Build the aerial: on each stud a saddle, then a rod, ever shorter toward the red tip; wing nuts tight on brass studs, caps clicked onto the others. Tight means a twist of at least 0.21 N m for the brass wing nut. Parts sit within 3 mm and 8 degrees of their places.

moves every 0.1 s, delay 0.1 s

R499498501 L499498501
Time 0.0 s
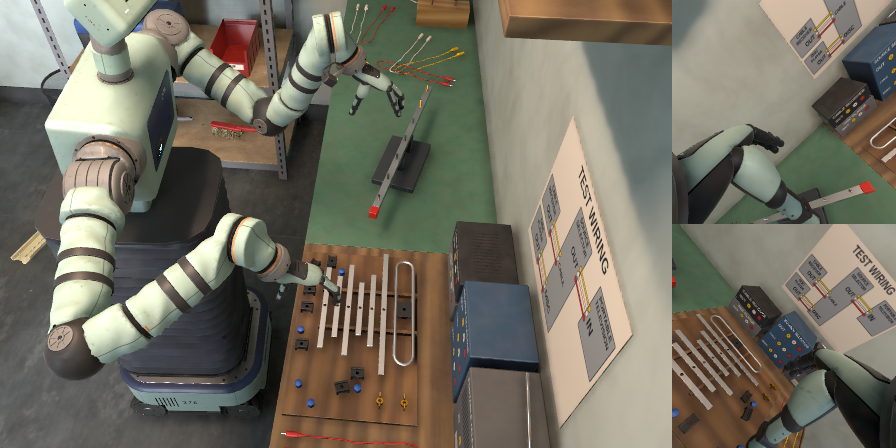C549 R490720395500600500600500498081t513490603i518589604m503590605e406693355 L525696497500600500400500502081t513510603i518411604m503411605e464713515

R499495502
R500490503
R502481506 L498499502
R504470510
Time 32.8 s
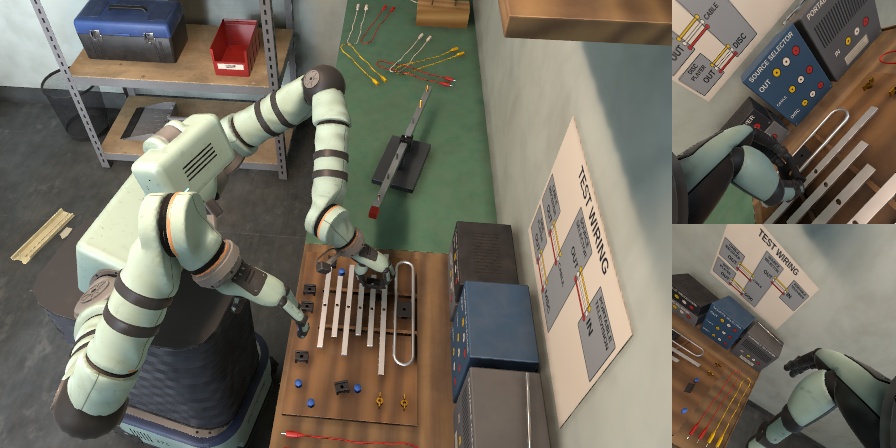C549 R480674356500600500595500469081t513490603i518589604m503590605e420684330 L524755433501600499401501514023t513479604i518445605m503443605e495680508

L512495552501502500500e493508552
L511497552501502500500e491513552
L511499552501502500500e488516552
L512499552500502500500e485519549
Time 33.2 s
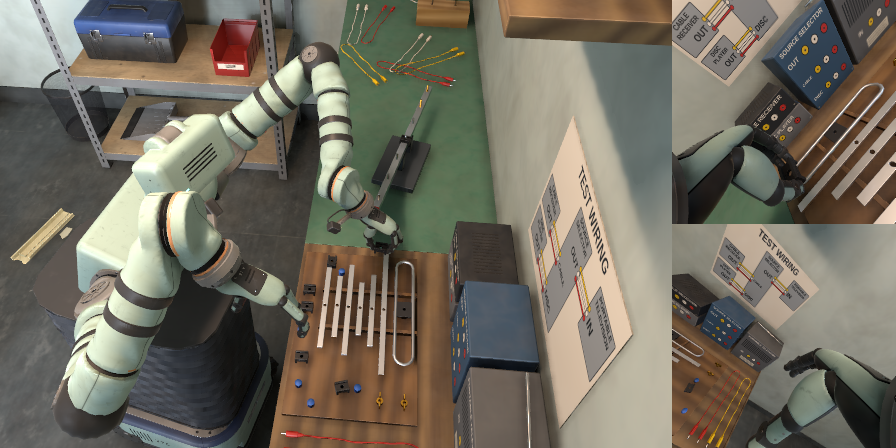C549 R480674356500600500595500469081t513490603i518589604m503590605e421684330 L529754452501600500401501517023t513479604i518445605m503443605e492683526

L512499552500502500500
L511498551501502500500
L511499551501502500500
L511499550501502500500
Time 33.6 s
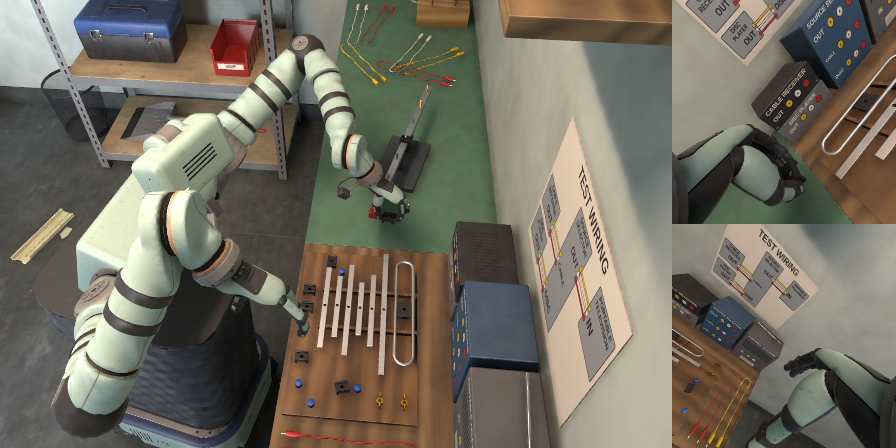C549 R480674356500600500595500469081t513490603i518589604m503590605e420684330 L535754475501600499402501520023t513479604i518445605m503443605e484692548

L511499550500502500500
L511498551500502500500
L511498551501503499500
L511498550501503499500
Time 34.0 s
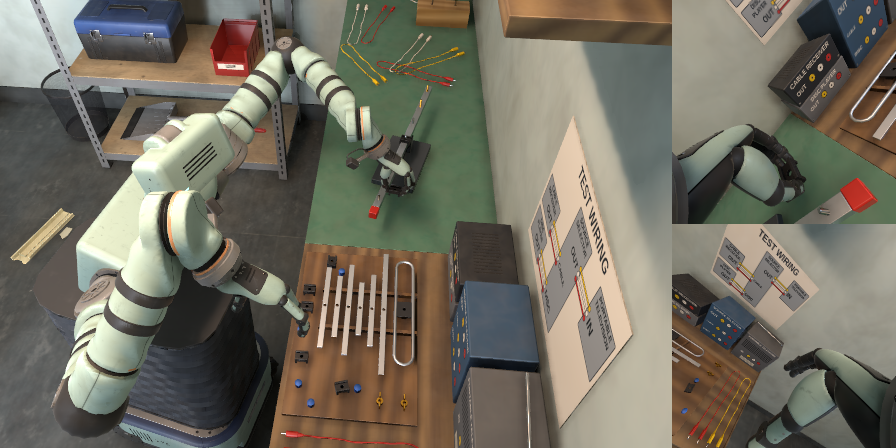C549 R480674356500600500595500469081t513490603i518589604m503590605e421684330 L540754497501600499403501524023t513479604i518445605m503443605e471703563

L511499550501502500500
L511498550501502500500
L511498550500502499500
L511498551500502499500
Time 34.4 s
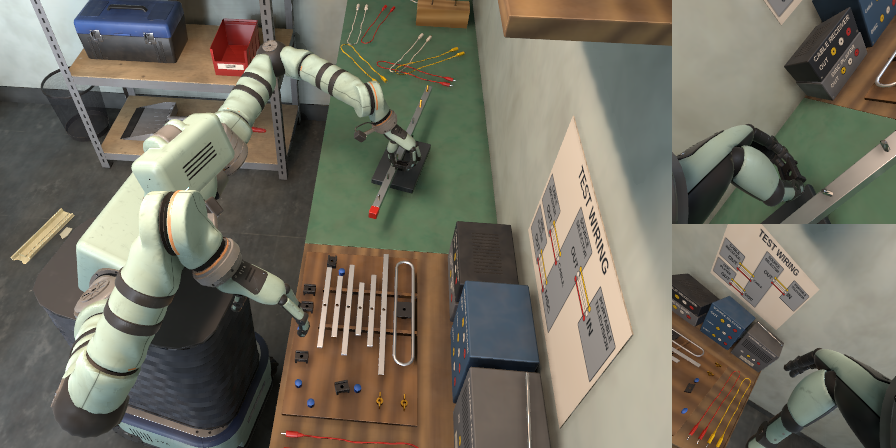C549 R480674356500600500595500469081t513490603i518589604m503590605e421684330 L546754522501600499404501528023t513479604i518445605m503443605e460711570

L511498550501502500500
L510498549501502500500e500504501
L511498550501502499500
L511498550501503499500t503478493
